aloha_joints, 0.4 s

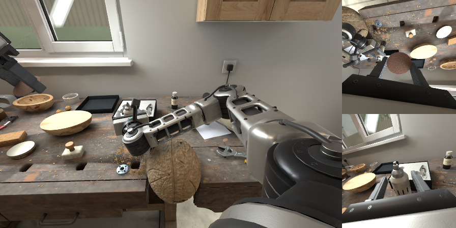R joints 77 55 -101 115 -11 -87 -74, 561 -306 149, 90 -43 -11, -43 -90 -1, 64. L joints 118 2 -100 49 -57 75 162, 564 -69 326, 24 -40 -88, 90 43 5, 61. Torso joints 408. Camera 102 -65 443, 59 -62 -52, -73 -69 0
[2.067, 0.026, -1.739, 0.853, -1.000, 1.305, 2.834, 0.55, 1.347, 0.955, -1.760, 2.003, -0.186, -1.520, -1.290, 0.58, 0.408]

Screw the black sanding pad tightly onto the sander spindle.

[2.067, 0.027, -1.739, 0.853, -1.000, 1.305, 2.834, 0.51, 1.346, 0.955, -1.760, 2.004, -0.186, -1.520, -1.290, 0.58, 0.408]
